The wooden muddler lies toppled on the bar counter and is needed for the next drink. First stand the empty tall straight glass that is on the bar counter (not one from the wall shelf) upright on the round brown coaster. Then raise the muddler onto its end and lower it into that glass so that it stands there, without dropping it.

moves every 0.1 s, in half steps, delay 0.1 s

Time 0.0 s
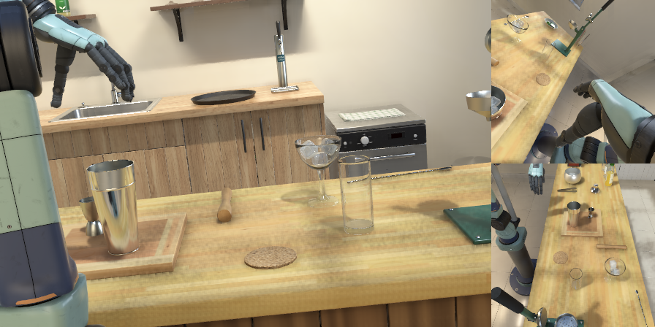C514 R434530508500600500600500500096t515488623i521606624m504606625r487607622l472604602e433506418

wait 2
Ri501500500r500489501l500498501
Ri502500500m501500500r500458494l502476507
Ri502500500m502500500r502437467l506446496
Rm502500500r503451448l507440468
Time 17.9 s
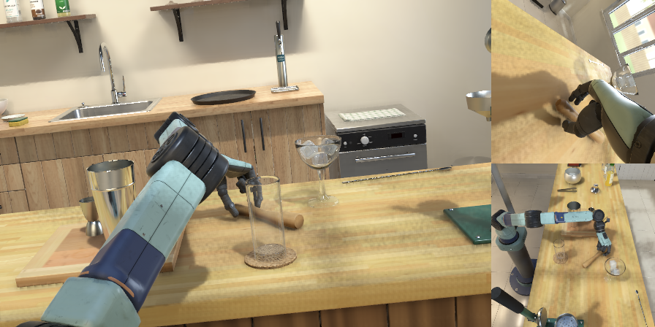C514 R485613604527594479572495569042t515518624i523575626m506575625r490540565l479539559e469561499

hold
hold
R500502502
hold
hold
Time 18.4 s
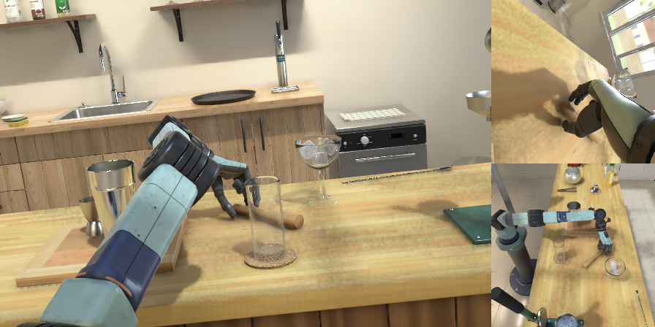C514 R484613605530593477572494569042t515518624i523575626m506575625r490540566l479539560e466563501

hold
R498500498500498500500t500505500i500494500m500496501
R498502498500496500500
Rt500505500i500493499m500495500
Rt500504500i500493500m500494500
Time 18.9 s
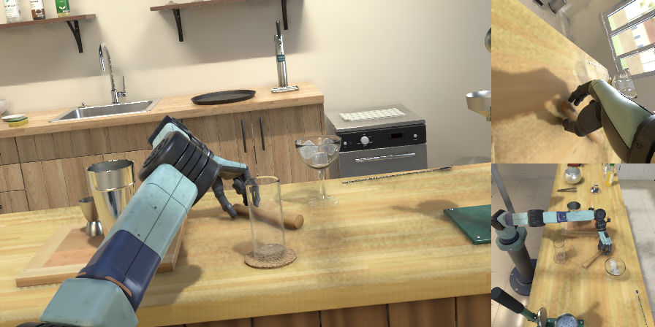C514 R484614605530592477571494570035t515522624i523570626m506572626r490540566l479539560e466562501

Rt500504500m500495500
Rt500504500i500495500m500495500
Rt500505500i500496500m500495500
Rt499500500i500499500m500495500
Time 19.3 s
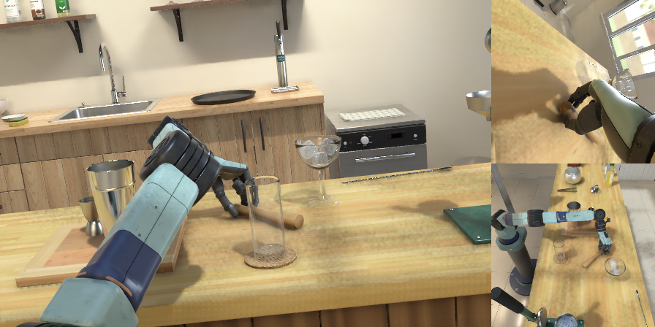C514 R484614605530593477571494571025t515526625i524564626m506566626r490540566l479539560e467562500

Rt500499500m500497500
Rt501516496i499491497m500494497r500501499l500500499
Rt503532489i498484494m500488494r500500497l500500497
R500498498502500502500t505541482i497479492m499483491
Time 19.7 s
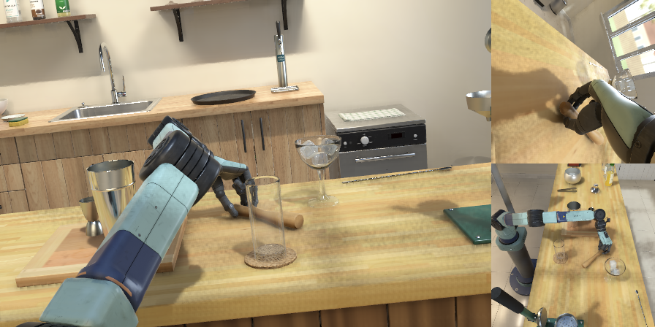C514 R484614605530593477571494571022t515526625i524563626m506563626r490540566l479539560e466562500

R502484496508500506500r500500497l501500497
R506466494513500515500i496479492m499483492r500500497l501501497
R513442489525500525500r500500497e557458449
R521424481534500536500r500500497l500500498e578448426
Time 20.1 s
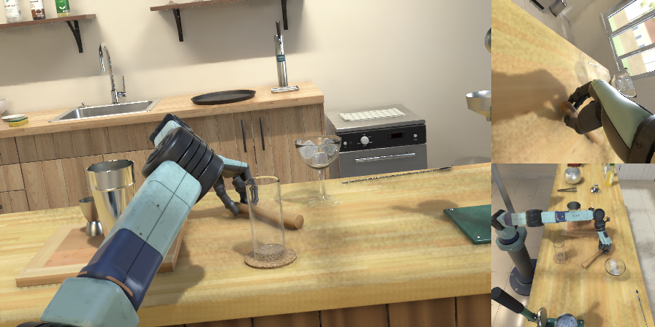C514 R484612604527594481571494570019t515528624i524562626m505562625r490540562l479539556e469560498

R529412471542500542500i498478491r500500497l500500498e593444404
R534410466544500546500
R542414458546500546500
R546420452546500548500t503538482r499501499l500501498
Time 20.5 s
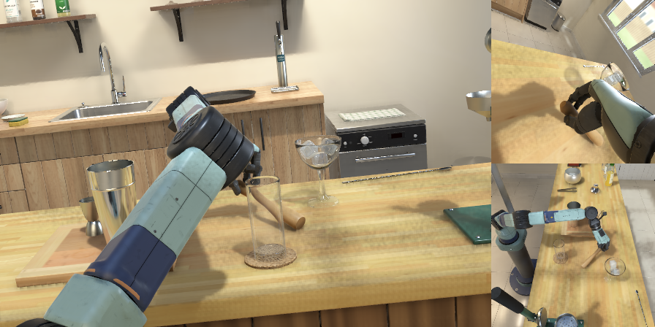C514 R488598601505600503572494569019t516528624i526562626m505562625r491540558l479540553e483551484

R555426447546500548500e594484372
R559434443546500548500e592502372
R563442439546500548500r500501499l500501499
R565450435546498548500
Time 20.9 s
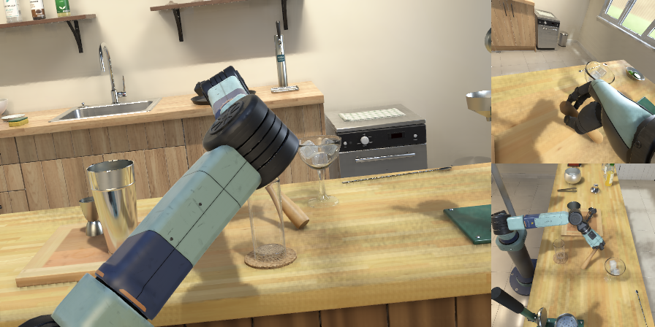C514 R495584593478593530574496568019t515528624i526562626m505562625r490541557l479541551e499547462

R569454431546498548500
R571452429546500546500i494478491r500502499e578566380
R567438429544500544500
R559418433540500540500
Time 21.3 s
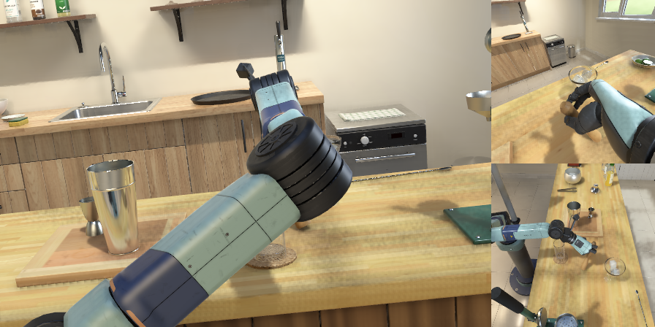C514 R506575583454572553574498567019t515528624i526562626m505563625r490542556l478541551e513553440

R547400436532500534500t506539482
R533392438527500527500e519530443
R515388439519500519500e508510450
R501390438513498513500e498494456
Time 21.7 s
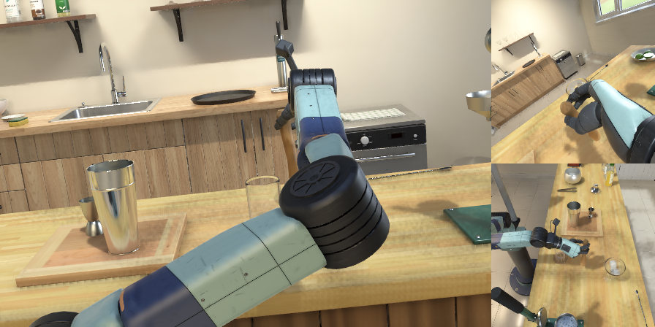C514 R514558572442548566575499566019t514528624i526561626m505563625r490543556l478541551e519562426

R483392433e488472453
R471400427e481464447
R458414414500500502500e477462433
R452432406t507539482i494478490e476468421
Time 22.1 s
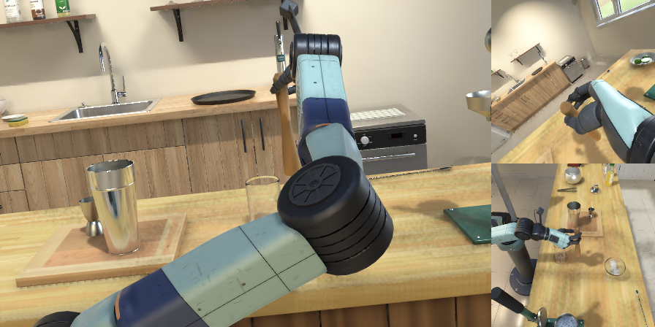C514 R512539560439540568574499567019t514528624i526561626m505562625r490543556l478541551e518558417

R449456397e476480409
R451476402e478492407
R460494418i491478490
R471502441
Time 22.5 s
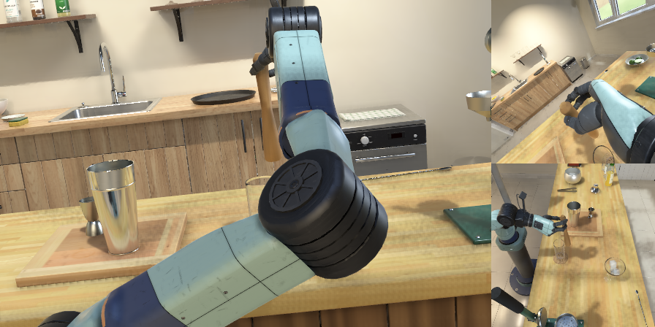C514 R504529543439540569575500566019t515528624i529560625m505562625r490543556l478541551e513554402

R484506467
R493504486i503479492m501486494
Rt499539481
hold
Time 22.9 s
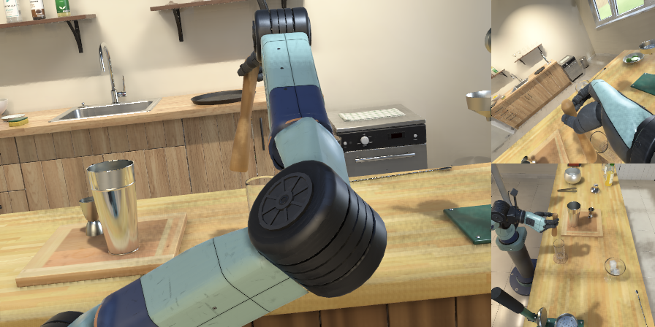C514 R500530535439540568575500566018t521528624i518562625m504559623r490543556l478541551e511554394

Rt497539482i497477490m500488494
hold
hold
R500508500498500492500m500484493
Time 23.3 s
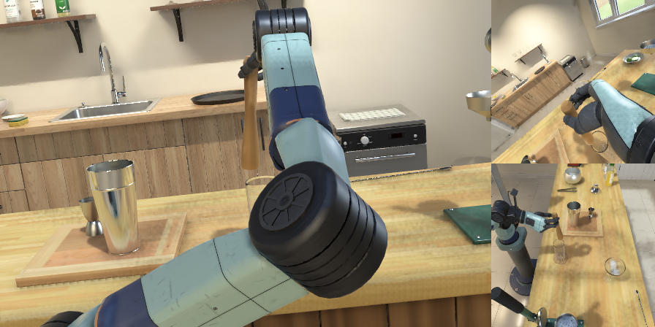C514 R500530535439540568575500567019t517528624i522562626m506562625r490543556l478541551e511554394

R498516502495500484500
R498536502493500478500
R498554504493500480500e496500492
R498580502495500486500e503514484
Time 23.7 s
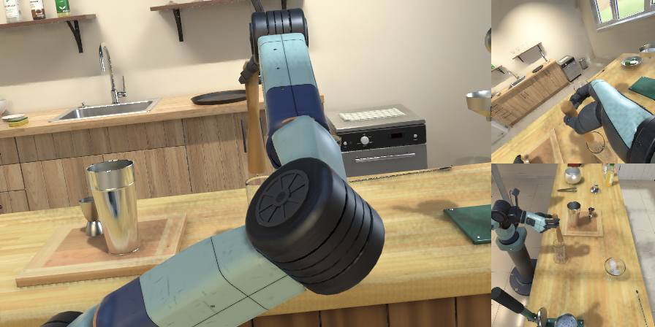C514 R500533535442546567574496567019t516528624i522562626m507562625r490543556l478541551e511553394

R500600502e507526478
R500612500e509532474
R500614500e507532474
R500604498e507526478
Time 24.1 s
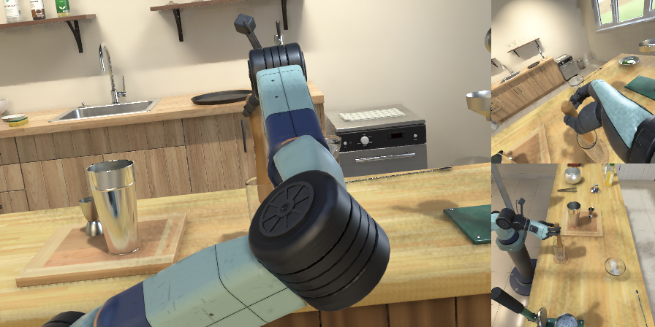C514 R500549536445551566574493567019t516528624i522562626m507562625r490543556l478541551e512556391

R500588498e505520484
R500564500t500538483i498478491m499484493
R500544500
R500530500
